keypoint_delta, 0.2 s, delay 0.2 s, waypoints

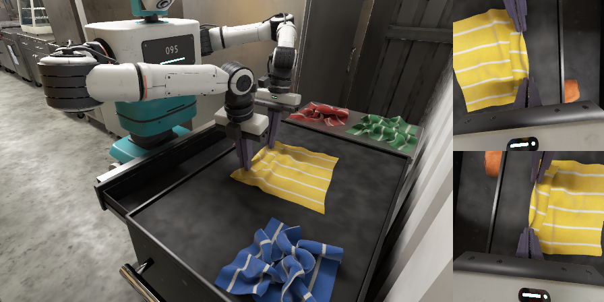R 55 403 576, 14 98 15, 82 -2 -58, 2. L 139 404 693, -10 98 -18, -82 2 57, 4. Base. Camera 1382, 0 53 85, 100 0 0

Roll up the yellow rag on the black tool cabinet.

R483492511494500505502500499 L483492512502500497494500503
